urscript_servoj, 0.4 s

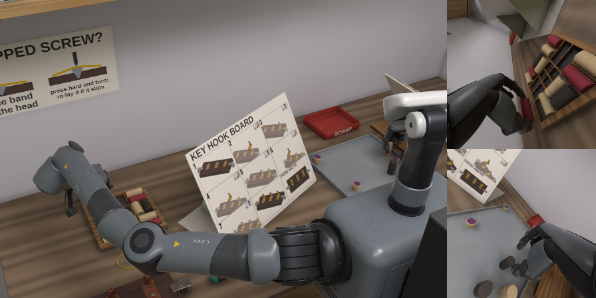R joints 29 125 -47 127 118 -24 -11, 466 -414 852, 0 0 -100, 93 37 0, 19, tips 17 22 123, 26 71 125, 6 44 75, -13 40 66. L joints 49 62 -25 50 109 -73 -104, 689 477 835, 50 1 -87, -18 98 -9, 29, tips 16 -14 123, 26 -74 125, 6 -44 64, -13 -42 57. Torso joints 517. Base. Camera -441 627 1793, 72 -35 -60, -43 -90 1
servoj([0.4985, 2.1830, -0.8283, 2.2147, 2.0533, -0.4140, -0.1845]) # right
rq_move(204) # right
set_thumb([0.017, 0.022, 0.123]) # right
set_index([0.026, 0.071, 0.125]) # right
set_middle([0.006, 0.044, 0.075]) # right
set_ring([-0.013, 0.040, 0.066]) # right
servoj([0.8502, 1.0888, -0.4346, 0.8786, 1.9041, -1.2760, -1.8064]) # left
rq_move(179) # left
set_thumb([0.016, -0.014, 0.123]) # left
set_index([0.026, -0.074, 0.125]) # left
set_middle([0.006, -0.044, 0.064]) # left
set_ring([-0.013, -0.042, 0.057]) # left
set_torso([0.517])
set_base([0.000, 0.000, 0.0000])

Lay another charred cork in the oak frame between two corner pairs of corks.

servoj([0.4274, 2.1409, -0.8337, 2.2181, 1.9400, -0.3475, -0.1221]) # right
rq_move(203) # right
set_index([0.025, 0.071, 0.125]) # right
servoj([0.8400, 1.0547, -0.4325, 0.8456, 1.8946, -1.2656, -1.8468]) # left
rq_move(218) # left
set_thumb([0.018, -0.026, 0.122]) # left
set_index([0.025, -0.064, 0.123]) # left
set_ring([-0.013, -0.041, 0.058]) # left
